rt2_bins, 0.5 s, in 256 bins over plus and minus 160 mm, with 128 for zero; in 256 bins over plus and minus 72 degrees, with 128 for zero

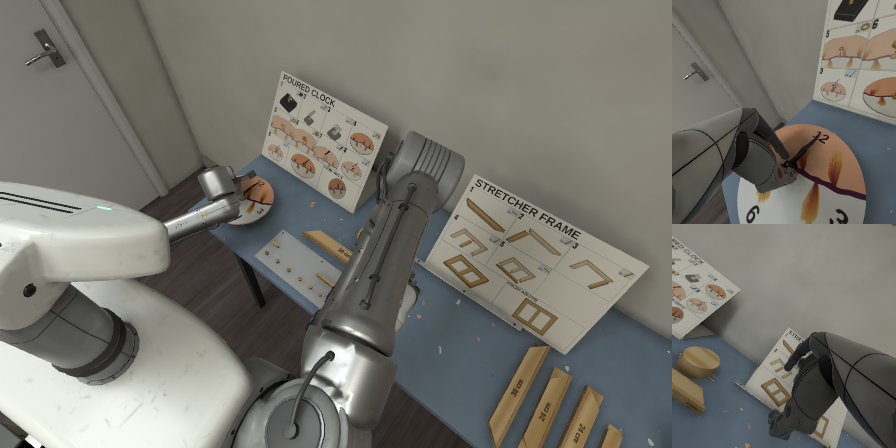R 458 -230 192, 52 -9 -85, 84 -11 53, 41, tips 12 11 130, 16 90 132, 6 47 80, -11 44 72. L 598 357 66, 19 -11 -98, -56 -83 -1, 6, tips 16 -34 135, 17 -67 135, 7 -47 80, -11 -44 71. Base. Camera 65 -276 1004, 50 27 -82, 47 -88 -1

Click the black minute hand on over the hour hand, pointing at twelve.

0 128 128 128 128 128 128 154 128 128 128 128 128 128 128 128 128 128 128 128 128 128 130 141 143 129 239 128 128 128 128 128 128 128 128 128 128 128 128 128 128 128
